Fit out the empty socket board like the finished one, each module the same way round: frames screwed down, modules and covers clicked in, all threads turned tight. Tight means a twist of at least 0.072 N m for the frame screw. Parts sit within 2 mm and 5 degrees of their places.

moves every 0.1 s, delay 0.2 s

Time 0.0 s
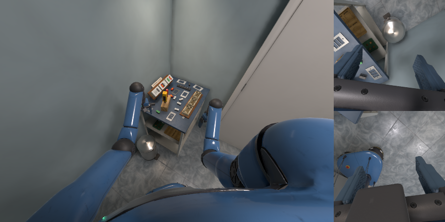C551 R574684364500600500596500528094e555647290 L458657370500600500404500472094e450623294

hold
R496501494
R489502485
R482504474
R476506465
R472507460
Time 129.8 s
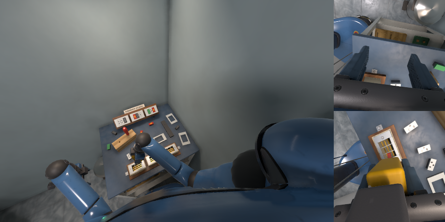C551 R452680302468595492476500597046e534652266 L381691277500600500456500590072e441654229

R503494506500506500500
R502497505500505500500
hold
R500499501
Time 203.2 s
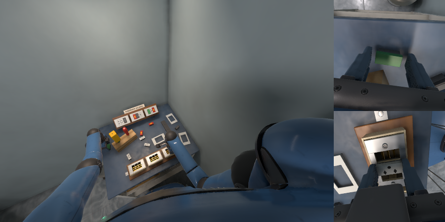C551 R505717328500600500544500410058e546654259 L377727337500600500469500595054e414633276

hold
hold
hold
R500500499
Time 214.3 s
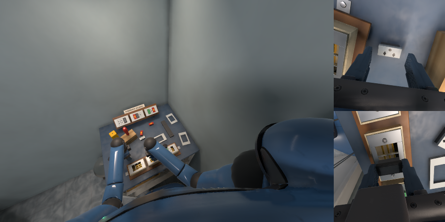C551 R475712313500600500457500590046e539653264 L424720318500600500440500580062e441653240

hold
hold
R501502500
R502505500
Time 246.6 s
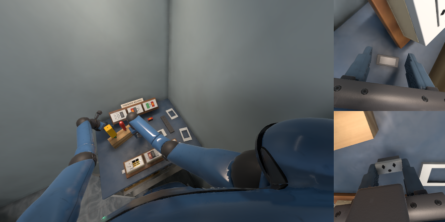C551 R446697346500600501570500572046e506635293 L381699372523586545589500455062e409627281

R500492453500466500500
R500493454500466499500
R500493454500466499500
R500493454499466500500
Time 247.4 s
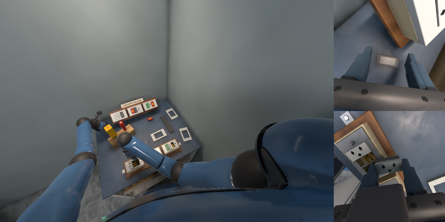C551 R446690306500600501475499597046e516647272 L381699372523586545589500455062e409627281

R500505488499490500500
R500505496500496500500
R500503499500499500500
hold
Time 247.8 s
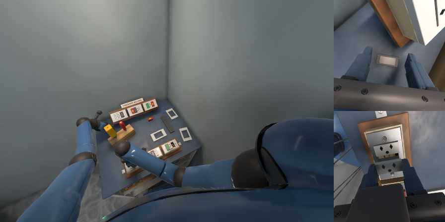C551 R446691299500600500456500590046e518648269 L381699372523586545589500455062e409627281

hold
R500499500500500500500
hold
R500500500
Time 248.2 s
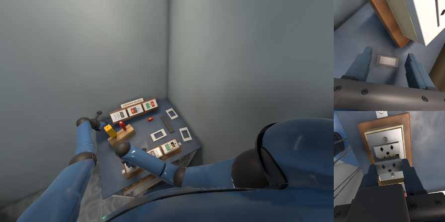C551 R446691299500600500456500590046e518648269 L381699372523586545589500455062e409627281

R500502500
R500505500
R500506500
R500506499
R500506499
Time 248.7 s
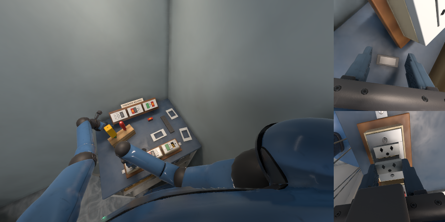C551 R446693299500600500456500590046e519648269 L381699372523586545589500455062e409627281

R500506500
hold
hold
hold
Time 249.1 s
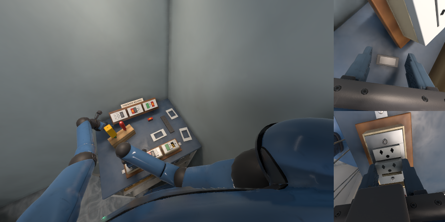C551 R446695299500600500456500590046e519648269 L381699372523586545589500455062e409627281

R500507500
R500512500
R500515499
R500516499
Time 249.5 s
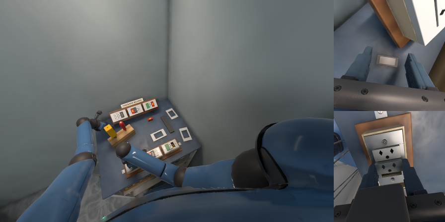C551 R445697299500600500456500590046e519648269 L380698372523586545589500455062e409627281

R500517499
hold
R500509499
R500505499
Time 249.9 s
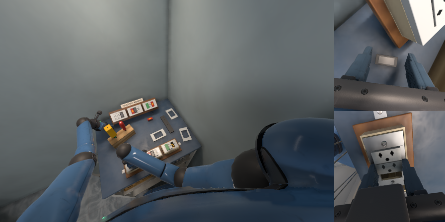C551 R445698299499600501456499590046e518649269 L380698373523586545589500455062e408627282

R500501499
R500498499
R500497499 L500499500
hold
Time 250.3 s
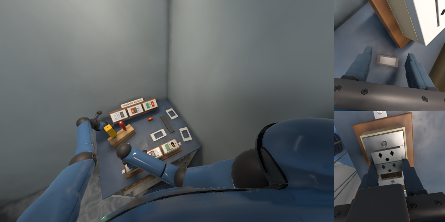C551 R446698298500600501456499590046e520649268 L381699372523586545589500455062e409627281

hold
L501506499
L500513499
L500515500500499500500
L500512500
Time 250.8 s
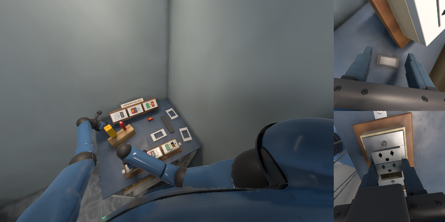C551 R446698298500600500456500590046e519649268 L381701372523586545589500455062e409626282

L501507499
hold
hold
R500497499499500500512 L500499499500500501475
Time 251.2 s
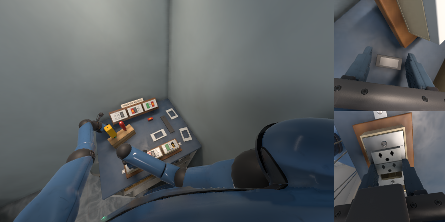C551 R446698298500600500456500590046e520649268 L381705372522586545590500456062e408624283

hold
hold
hold
hold
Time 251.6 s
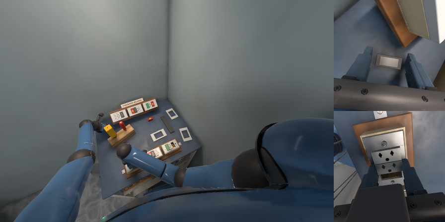C551 R446698298500600500456500590046e519649268 L381705372522587545590500456047e408625283

hold
hold
hold
hold
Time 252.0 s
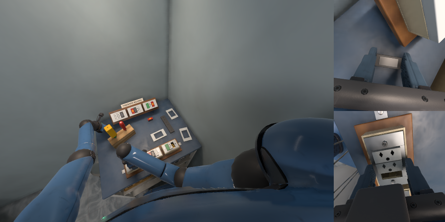C551 R446697298500600500456500590058e519649269 L381705372522587545590500456046e408625283

R501494503500502501504 L500488502500501500500
R502490509500506501500 L500474504501502500500
R504492521499512502500 L500461505503502501500
R505495534499517504500 L502453504504503501500
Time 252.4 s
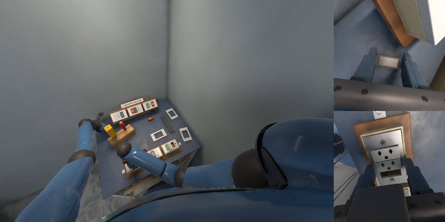C551 R446695300499600499460500592058e519648269 L381700373522586545589501455046e409626282

R507499545499520504500 L507450504505504501500
R507502550499521504500 L514450505506505501500
R507503551500523505500 L521452504507507501500
R508503552500524506500 L527455503508509500500
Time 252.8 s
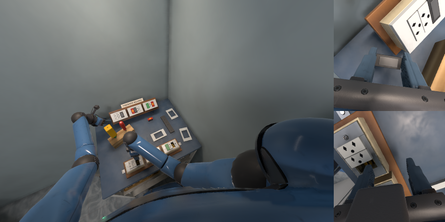C551 R449694319493600499488500599062e519647276 L383678375523583551586507450046e412632278

R508503552501524506500 L534458502509510500500
R508502552502524505500 L539461500510511499500
R508503552502525505500 L543468494510512499500
R508503553502525505500 L546474490509512499500
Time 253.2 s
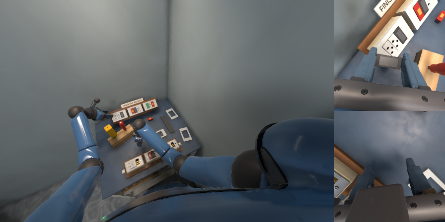C551 R452696342485599504525500597062e519645285 L397660376530576557578514440046e417636274

R508503553503524505500 L547483484508512499500
R508502553504524504500 L548492479507512498500
R509502553504524504500 L547500475506510498500
R509502553504524504500 L545506472505509498500
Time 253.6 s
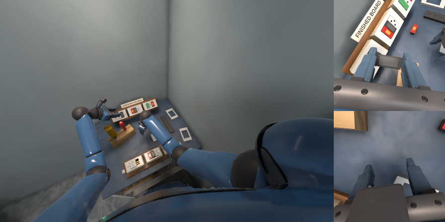C551 R455697362481597512555501584062e518641292 L415652370540569560568521430046e423640269

R508502551505524504500 L541512468503509498500
R508502548505522503500 L536516465500508499500
R506502538504517502500 L531521462497506501500
R504500526503512501500 L526526461495505502500
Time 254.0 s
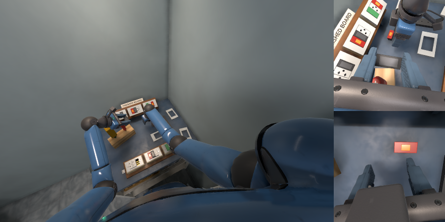C551 R460699388482595526583500555062e514631307 L436656355550565557558524422046e433649253

R502500513502506500500 L521528459494505502500
R500499503501502500500 L517529458492504503500
L514530457491503504500
L513530456490503504500
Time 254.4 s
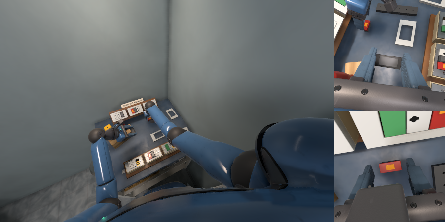C551 R461699395485594530589500545062e512627312 L445667339551570549552520417046e439652241

L512528455490503504500
L511526454490503504500
L509524454490503503500
L507521457491503503500
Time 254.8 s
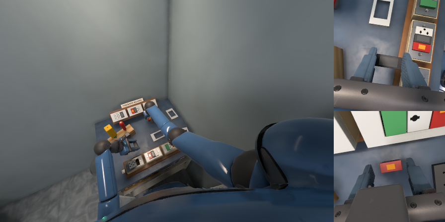C551 R461699395485594530589500545062e512627311 L451681317548581534547509412046e445654223

L503516468493503503500
L500512480494502502500
L498508490
L499504496
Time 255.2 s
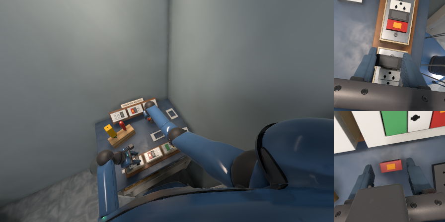C551 R461699395485594531589500545062e512627312 L452689303545586523544501410046e447653214

L500500499499500501500
L500499500
L500499500500500500500
hold
